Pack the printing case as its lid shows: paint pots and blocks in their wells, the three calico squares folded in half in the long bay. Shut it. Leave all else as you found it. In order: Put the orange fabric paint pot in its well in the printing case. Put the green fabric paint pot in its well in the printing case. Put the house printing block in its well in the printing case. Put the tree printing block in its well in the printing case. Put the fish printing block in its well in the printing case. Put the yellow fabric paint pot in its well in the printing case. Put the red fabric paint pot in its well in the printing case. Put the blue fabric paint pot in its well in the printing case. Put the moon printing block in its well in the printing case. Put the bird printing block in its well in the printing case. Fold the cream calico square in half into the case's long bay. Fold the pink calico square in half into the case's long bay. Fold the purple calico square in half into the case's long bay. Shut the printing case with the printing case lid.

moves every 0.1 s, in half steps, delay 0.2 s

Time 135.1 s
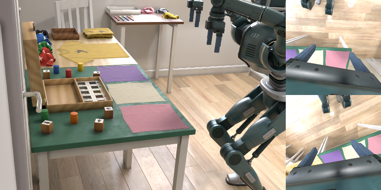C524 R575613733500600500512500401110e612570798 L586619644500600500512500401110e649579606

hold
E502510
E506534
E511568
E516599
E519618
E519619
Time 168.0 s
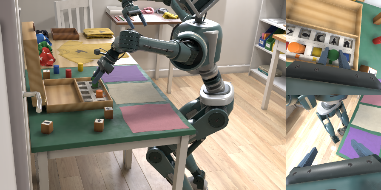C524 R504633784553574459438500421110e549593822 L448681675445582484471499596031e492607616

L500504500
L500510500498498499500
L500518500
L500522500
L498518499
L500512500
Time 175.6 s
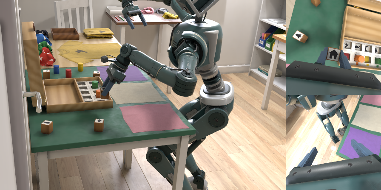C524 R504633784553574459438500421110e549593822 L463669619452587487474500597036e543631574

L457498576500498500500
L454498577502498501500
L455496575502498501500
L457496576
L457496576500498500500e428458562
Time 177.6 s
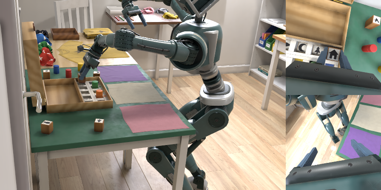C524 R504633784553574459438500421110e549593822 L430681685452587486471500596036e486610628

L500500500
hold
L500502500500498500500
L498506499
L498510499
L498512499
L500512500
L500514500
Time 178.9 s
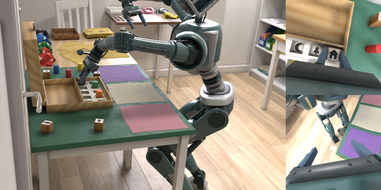C524 R504633784553574459438500421110e549593822 L430686685452587485470500596036e486613628

hold
hold
hold
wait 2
L500488500500502500500
L500474500
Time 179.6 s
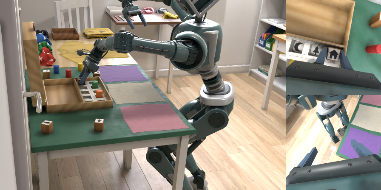C524 R504633784553574459438500421110e549593822 L430686685452587485470500595040e485613629

L500450500
L502434494
L509440474498492499500
L516464446498484499503
L521484427500478500500e523488451
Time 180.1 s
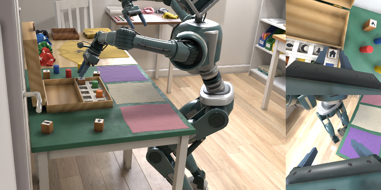C524 R504633784553574459438500421110e549593822 L430673682453587484468500595040e488607625

L525496415500474500500e528492444
L528500412501474498500e530498443
L529500410501472498503
L528500412500472500500
L528502412500472500500
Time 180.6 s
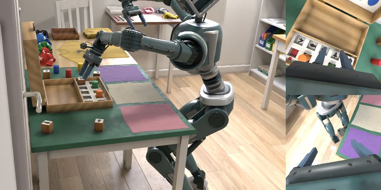C524 R504633784553574459438500421110e549593822 L437671660458587474447500585046e496606610

L526502412501474498500
L528500412501474498503
L529500410500472500500
L528500412498472499500e543512455
L528500412501472498500e547512457
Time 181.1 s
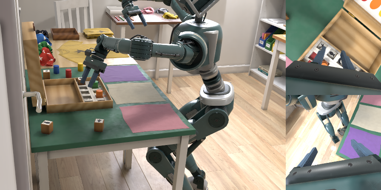C524 R504633784553574459438500421110e549593822 L445671636466587465427499569049e507610595

L529502415501474498503
L531502411500472500500
L528500412500472500500
L528500412500472500500
L528500412500472500504
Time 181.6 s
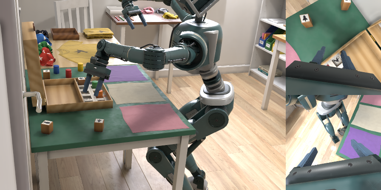C524 R504633784553574459438500421110e549593822 L453672612477588458412499548052e520616584

L530500413501474498500
L530500413501474498500
L530500413500472500500
L529502417500472500500
L525510426500476500500
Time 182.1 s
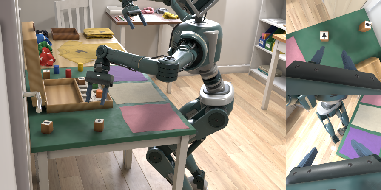C524 R504633784553574459438500421110e549593822 L461672588488588454403500524056e533624577

L521520439498482499503
L512524464498490499500
L505522487500496500500
L499512497
hold
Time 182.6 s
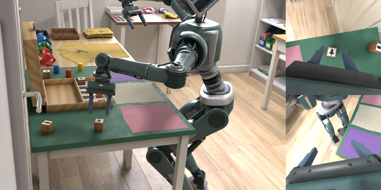C524 R504633784553574459438500421110e549593822 L465676575495588453400500510059e539628575

hold
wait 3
L502510501500498500500
L504524499500496500497
L504540499500496500500
L503548499
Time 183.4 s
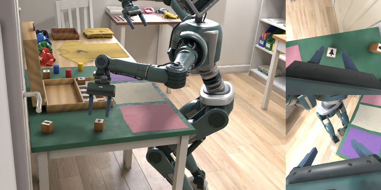C524 R504633784553574459438500421110e549593822 L466678575496588453400500509059e539628575

L501542498500498500500
L501528498
L500514500
L500504500
hold
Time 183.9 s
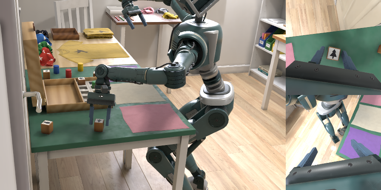C524 R504633784553574459438500421110e549593822 L466688575497588453400500507056e538628575

L500500500500500500497
hold
hold
L500500500500500500497
hold
L500500500500500500497
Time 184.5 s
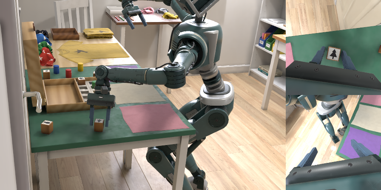C524 R504633784553574459438500421110e549593822 L466688575497588453400500507050e538628575

hold
L502500501500500500497
hold
L500500500500500500497
hold
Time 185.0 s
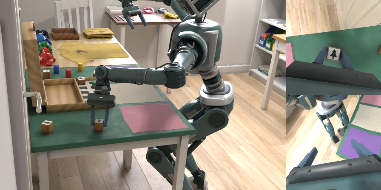C524 R504633784553574459438500421110e549593822 L466688575497588453400500507044e538628575

L500500500500500500497
hold
L500500500500500500497
hold
L500500500501500498497
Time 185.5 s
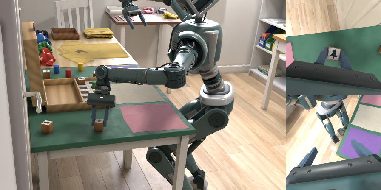C524 R504633784553574459438500421110e549593822 L466688575496588453400500507036e538628575

hold
hold
hold
hold
L500486500499500502500
L500470500
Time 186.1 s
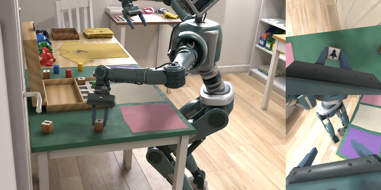C524 R504633784553574459438500421110e549593822 L466688575497588453400500507036e538628575

L500446500
L499428502
L495430513500504500500
L490440530500510500500
L482466553500520500500
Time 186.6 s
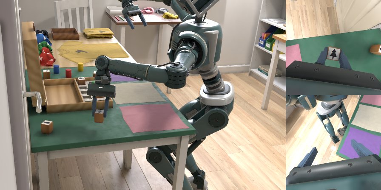C524 R504633783553574459438500421110e549593822 L466674576496588453400499508036e538628575

L473486573500528500500
L470498581500530500500
L471498583500530500500
L471498585500530500500
L471498585500530500500e459472520
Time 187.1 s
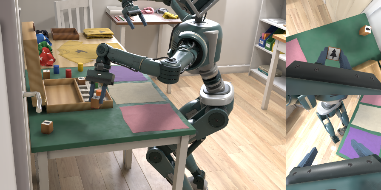C524 R504633783553574459438500421110e549593822 L459669595485588455405499532036e530623578

L470500587500532500500
L470496587500532500500
L471498585500532500500
L470498587500532500500
L470498587500530500500
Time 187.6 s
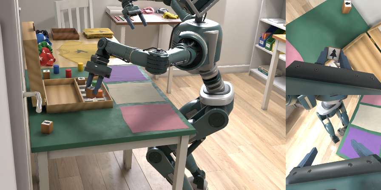C524 R504633784553574459438500421110e549593822 L451668618472588461418500558036e518616585

L471498585502530501500e457476538
L473498586502532501500
L473496586500530500500
L472498588500530500500
L472498588500532500500
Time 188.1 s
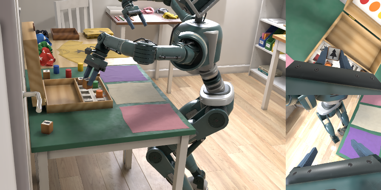C524 R504633783553574459438500421110e549593822 L443668642463588471438500579036e506611596

L470498587500532500500
L473500586502530501500e467486548
L475504578502528501500
L479514567500524500500
L487542544500516500500
